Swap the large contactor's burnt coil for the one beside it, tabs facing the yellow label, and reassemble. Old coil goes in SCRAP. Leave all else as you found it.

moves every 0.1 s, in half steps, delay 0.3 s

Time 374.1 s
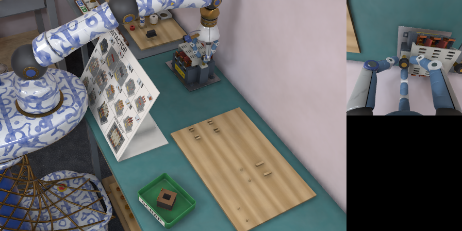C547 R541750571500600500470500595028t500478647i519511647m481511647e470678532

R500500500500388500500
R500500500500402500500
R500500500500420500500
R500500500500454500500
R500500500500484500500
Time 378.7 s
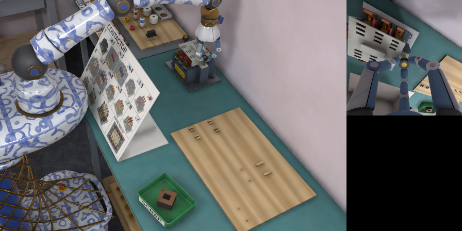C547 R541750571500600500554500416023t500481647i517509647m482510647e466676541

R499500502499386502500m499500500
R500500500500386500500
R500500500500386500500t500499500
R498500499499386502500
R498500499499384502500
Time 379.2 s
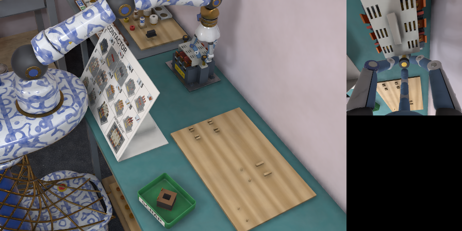C547 R541750571500600500600500498028t500478647i520511647m481512647e467676538

R500500500500384500500
R500500500500386500500
R500500500497386501500
R499500502497386501500
R499500502500386500500
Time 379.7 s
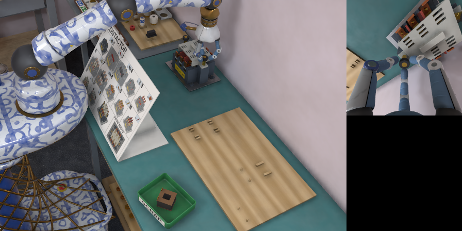C547 R541750571500600501551499586029t500477647i520511647m481511647e469676534

R500498500500386500500
R500498500499384502500
R500500500499384502500e510510482
R500500500500386500500
R499500497500390500500
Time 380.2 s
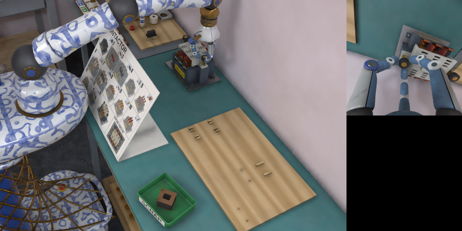C547 R541749571501600500450500587029t500477647i520511647m481511647e470678531

R498500499499402502500
R500500500499420502500
R500500500500454500500
R500498500501484498500
hold
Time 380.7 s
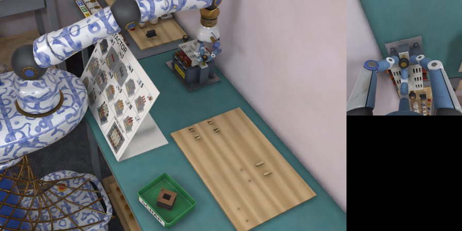C547 R541750570500600500400500507029t500477647i520511647m481511647e472680528

R500500500500500500500
hold
R500500500500502500500t500503500i496498499m503498500
R500498500500508500500t500505500i494497499m505497500
R500498500500516500500t500505500
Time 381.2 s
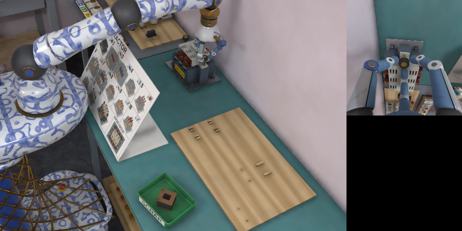C547 R541750571500600500400500494029t500477647i520511647m481511647e472679528

R500500500500530500500t500505500i498499500
R500500500500544500500t500506497i492496496m508495496
R500500500500564500500t500511494i484492491m515490491
R498500499500578500500t500516491i478489487m520486487
R498498499501576498500i478492488m518485488
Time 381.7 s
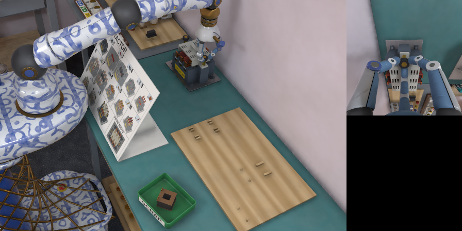C547 R541749571500600500401500510022t500481648i517509647m484510647e472679528

R500498500500566500500m517485488
R498498499500560500500i478494488m516484488
R498496499500558500500
R498496499500544500500
R498498499500490500500i477496488m515482488
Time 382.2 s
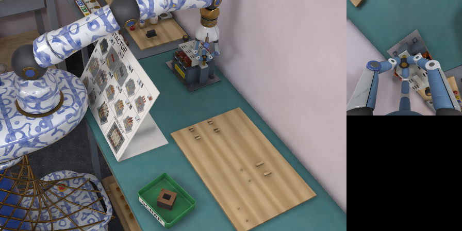C547 R541750571500600500426500567019t500482646i517506646m488511646e471678530

R498498499
Rm514481488
hold
hold
Rt500512494i483497492m512486491
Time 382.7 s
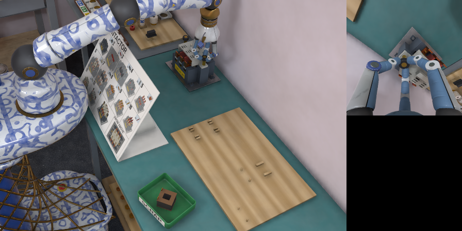C547 R541750571500600500434500575018t500482646i516506646m487511646e471678531

Rt500504499i494499498m504495498
R500500500t500499500i501500500m499500500
Rt500499500i501501500m499500500
Rt500498500i501501500m499500500
Ri501502500m498501500
Rt500495500i504504500m494503500
Rt500489500i509507500m489505500
Rt500486500i512509500m486505500
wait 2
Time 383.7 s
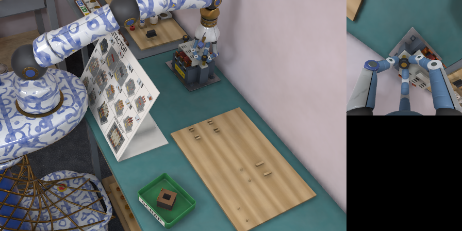C547 R541750571500600500434500575034t500474647i522510646m480515647e471678531

Ri502502500
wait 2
R500498500
R500492500
R498484499
R494468498
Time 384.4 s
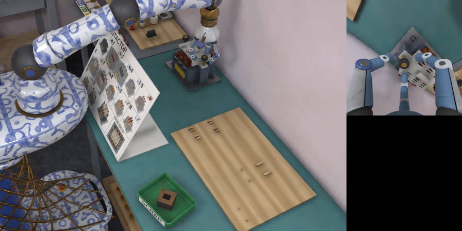C547 R541750571500600500434500575055t500464647i531518646m469518647e471678531

R485454494
R459450483
R433454470
R412462461
R400470458
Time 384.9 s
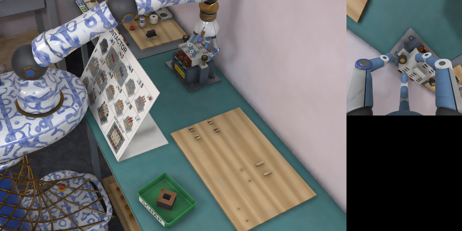C547 R537741569500600500434500575055t500464647i531518646m469518647e467670528

R400476458
R408478461501502503500
R430484471
R454490481
R478496491
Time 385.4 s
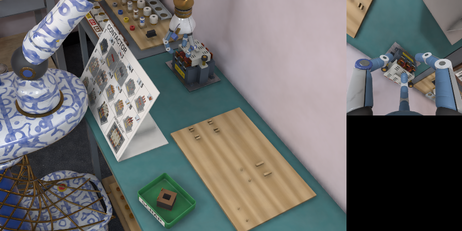C547 R513733559501600500434501575055t500464647i531518646m469518647e447646516

hold
hold
hold
hold
hold
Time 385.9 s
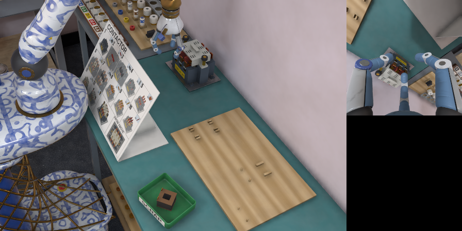C547 R506732556500600500434500576055t500464647i531518646m469518647e442642514

hold
hold
hold
hold
hold
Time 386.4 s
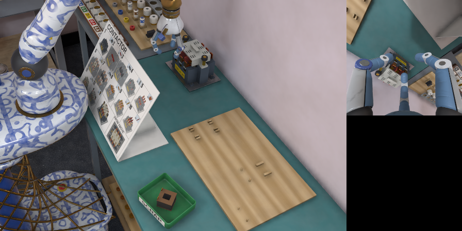C547 R506732556500600500434500576055t500464647i531518646m469518647e442642514

hold
hold
hold
hold
hold
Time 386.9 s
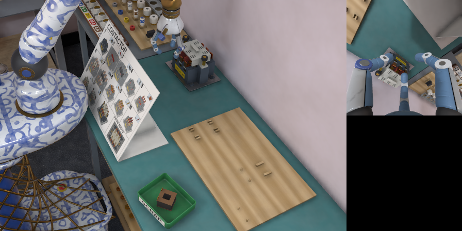C547 R506732556500600500434500576055t500464647i531518646m469518647e442642514

done
